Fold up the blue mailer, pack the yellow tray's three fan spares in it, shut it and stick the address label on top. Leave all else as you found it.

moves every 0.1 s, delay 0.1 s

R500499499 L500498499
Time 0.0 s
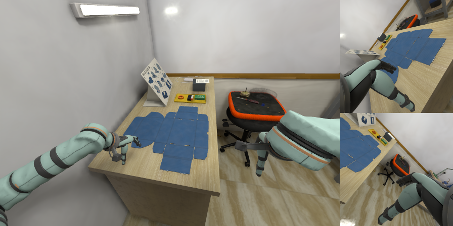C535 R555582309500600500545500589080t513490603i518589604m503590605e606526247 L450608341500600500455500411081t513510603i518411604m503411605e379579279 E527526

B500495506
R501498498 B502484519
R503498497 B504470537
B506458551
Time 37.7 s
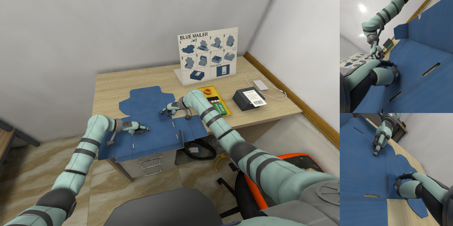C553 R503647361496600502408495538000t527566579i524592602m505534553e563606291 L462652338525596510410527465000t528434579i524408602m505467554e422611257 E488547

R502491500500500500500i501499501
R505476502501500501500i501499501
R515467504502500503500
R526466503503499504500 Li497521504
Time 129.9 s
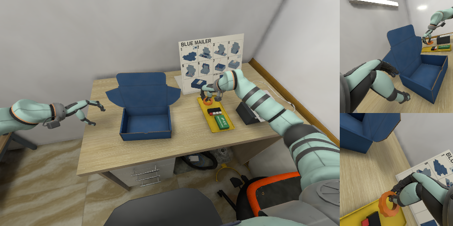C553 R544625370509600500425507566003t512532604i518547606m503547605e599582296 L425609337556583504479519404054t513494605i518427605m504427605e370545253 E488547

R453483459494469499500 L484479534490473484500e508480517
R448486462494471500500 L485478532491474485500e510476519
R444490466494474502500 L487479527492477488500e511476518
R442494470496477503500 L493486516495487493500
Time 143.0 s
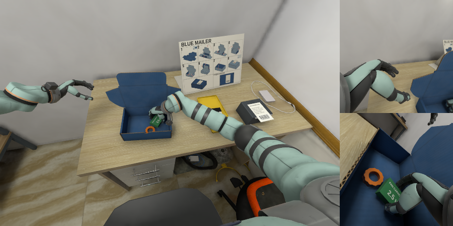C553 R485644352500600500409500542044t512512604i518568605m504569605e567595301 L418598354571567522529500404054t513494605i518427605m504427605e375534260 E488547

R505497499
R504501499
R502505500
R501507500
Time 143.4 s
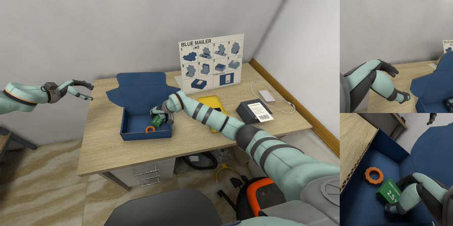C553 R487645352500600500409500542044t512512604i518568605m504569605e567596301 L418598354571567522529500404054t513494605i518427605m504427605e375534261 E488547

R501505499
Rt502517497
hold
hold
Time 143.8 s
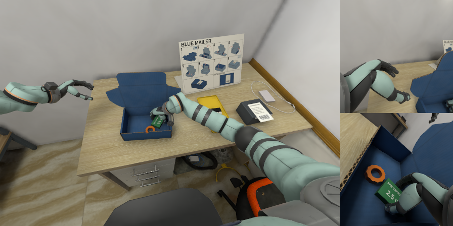C553 R487646352500600500409500542044t512512604i518568605m504569605e567596300 L418598354571567522529500404054t513494605i518427605m504427605e375534260 E488547

hold
hold
R502499500
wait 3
Rt501509499i500495500m500497500
R501498500t500499500i500499500m500499500
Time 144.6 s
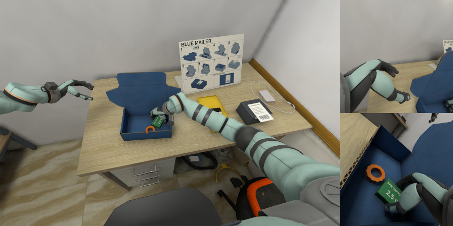C553 R487646352500600500409500542044t512511604i518568605m504569605e567596300 L418598354571567522529500404054t513494605i518427605m504427605e375534260 E488547

R501495500i500501500m500501500
R500491499t500499500i500502500m500502500
R498481498t500499500i500502500m500503500
R497469497t500498500i500503500m500503500
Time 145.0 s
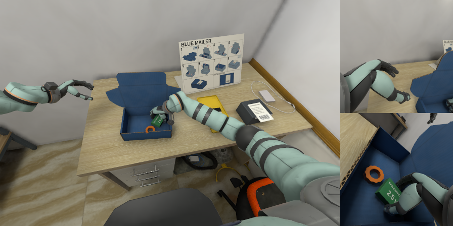C553 R486642352500600500409500542049t512509604i518571606m504571605e568595301 L418598354571567522529500404054t513494605i518427605m504427605e375534260 E488547

R497458496t500491500i500508500m500508500
R500452495499500501500t501492500i500506500m500506500
R518463493492502504500
R539478492484503508500t501498500
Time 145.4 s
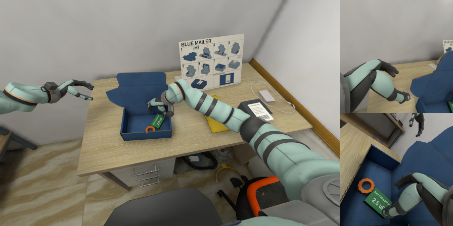C553 R489625350498600495410500543063t513501605i518577606m504578605e573589305 L418598354571567522529500404054t513494605i518427605m504427605e375534260 E488547

R553484492481503511500
R559486492483504512500
R561492497494504516500
R561500505505507518500
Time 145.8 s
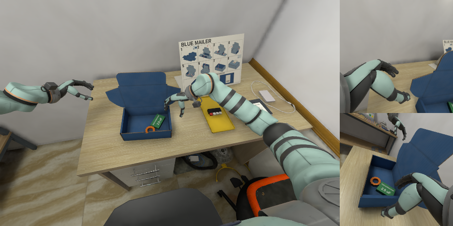C553 R512619347478595477413492549064t513501605i518577606m504578605e592590295 L418598354571567522529500404054t513494605i518427605m504427605e375534260 E488547

R558512517510515513500
R554522527510524507500
R555524529503529502500
R556520527495531499500
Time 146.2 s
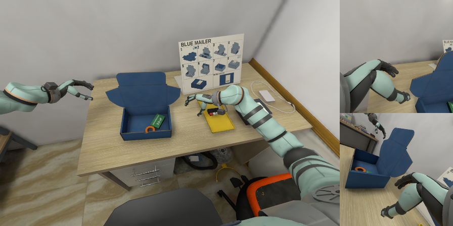C553 R535626358462592497434475571064t513501605i518577606m504578605e601597279 L417598355571567522529500404054t513494605i518427605m504427605e375534261 E488547

R556517524490531497500
R555514520488530496500
R550511517487527496500
R543508514488523496500e500497506
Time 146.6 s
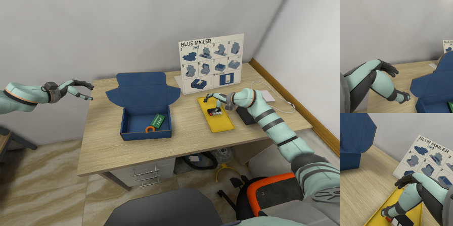C553 R558633368464593496470492595064t513501605i518577606m504578605e604595277 L417598355571567522529500404054t513494605i518427605m504427605e375534261 E488547

R528505508492515497500e497501504
R513502503497507498500
hold
hold
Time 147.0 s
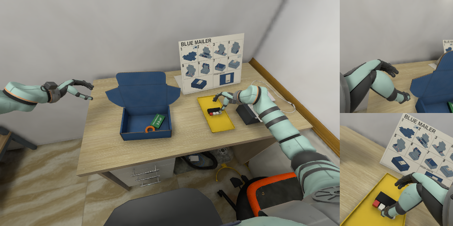C553 R566634370466594494483500599064t513501605i518577606m504578605e603595278 L418597354571567522529500404054t513494605i518427605m504427605e375534260 E488547

R501499499
hold
R500501499500501500500t500503500i500498500m500497500
R499511499500506500500t500505500i500496500m500495500e483517496
R500521500500510500500e469530492
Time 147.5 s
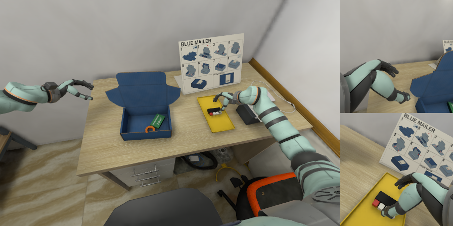C553 R566636370466594496487500599060t513503605i518575606m504575605e601598277 L417597354571567522529500404054t513494605i518427605m504427605e375534260 E488547

R500522499500508500500t500505500i500496500m500495500e474523494
R500518499t500505500i500496500m500495500e486511498
R500511499i500496500m500495500
R500506499t500504500i500496500m500495500
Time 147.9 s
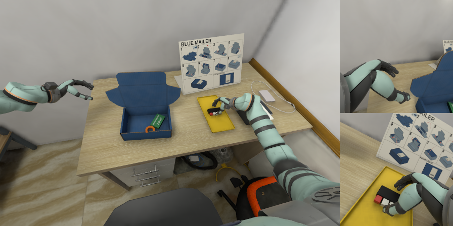C553 R566644370466594498494500600049t513508605i518570606m504569605e594604275 L418597354571567522529500404054t513494605i518427605m504427605e375534260 E488547

R500502499t500504500i500496500m500495500
Rt499504500i500496500m500495500
Rt499504500i500495500m500495500
Rt500499500i500495500m499500500
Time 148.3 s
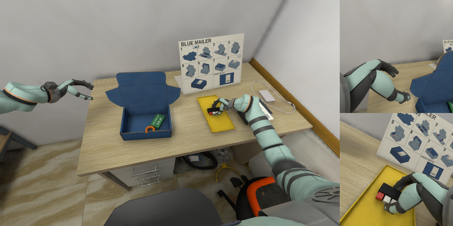C553 R566645370466594498494500600041t513511605i518566606m504565606e593605275 L418597354571567522529500404054t513494605i518427605m504427605e375534260 E488547

Ri500494500
Ri500494500
Rt500506499i500497499m500498499
Rt501517498i500493498m500494499
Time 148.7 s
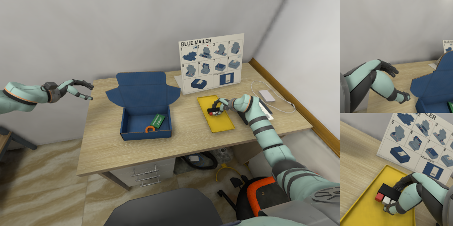C553 R566645370466594498494500600041t513510605i518561606m503565605e593605275 L418597354571567522529500404054t513494605i518427605m504427605e375534260 E488547

Rt502525495i500488497m501492498
Rt502525494i499485496m501492498
Rt502525494i499483496m500490498
hold
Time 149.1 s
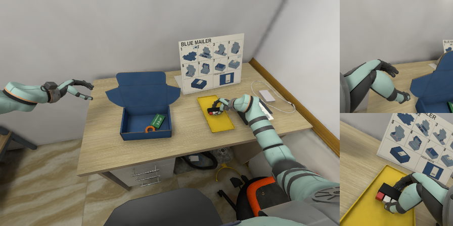C553 R566645370466594498494500600036t513513604i517562605m504563605e593605275 L418597354571567522529500404054t513494605i518427605m504427605e375534260 E488547

hold
R500498498
hold
R500498499
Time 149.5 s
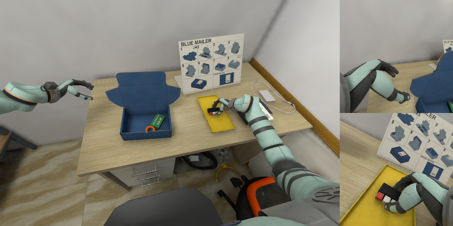C553 R566645370466594498494500600036t513513604i517561605m503563605e593605275 L418597354571567522529500404054t513494605i518427605m504427605e375534260 E488547

hold
hold
R500493499
R500485499
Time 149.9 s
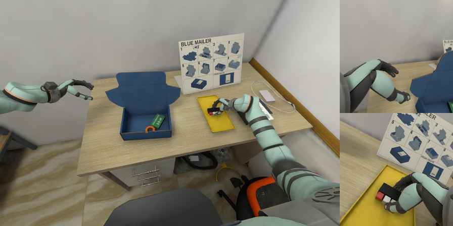C553 R566644370466594498494500600036t513513604i517561605m503563605e594604275 L418597354571567522529500404054t513494605i518427605m504427605e375534260 E488547

R500476499
R497470497500499500500e503496503
R482473487502494500500
R465480477505488500500
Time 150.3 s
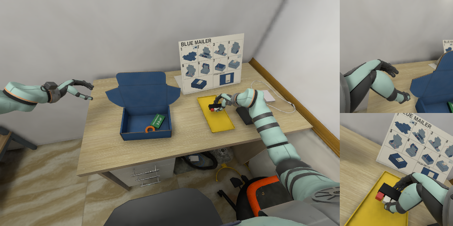C553 R562634368466594498490499599036t513513604i517561605m503563605e595604274 L417597354571567522529500404054t513494605i518427605m504427605e375534260 E488547

R455483472507483501500
R449482471507479503500t501525494m501491497
R445481474506476504500
R441482476506473506500
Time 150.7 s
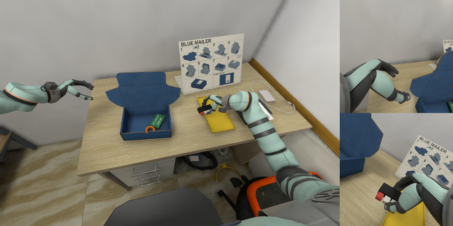C553 R541626356465593498462488592036t513513604i517561605m503563605e594606271 L418597355571567522529500404054t513494605i518427605m504427605e375534261 E488547

R438483479506472507500
R435484482506472507500
R433486485505473507500
R432489488503476505500
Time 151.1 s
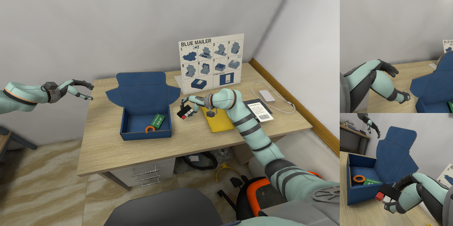C553 R513620348459590490430476567036t513513604i517561605m503563605e586606279 L418598354571567522529500404054t513494605i518427605m504427605e375534261 E488547

R432494491501481502500
R432499493499487499500
R435504494497495494500
R438507495495501490500
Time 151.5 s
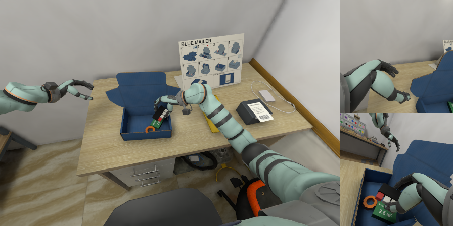C553 R484620345464591480418479553036t513513604i517561605m503563605e568604291 L418598354571567522529500404054t513494605i518427605m504427605e375534260 E488547

R442511495492508487500
R449515495492512486500
R466525494495508490500
R483534492
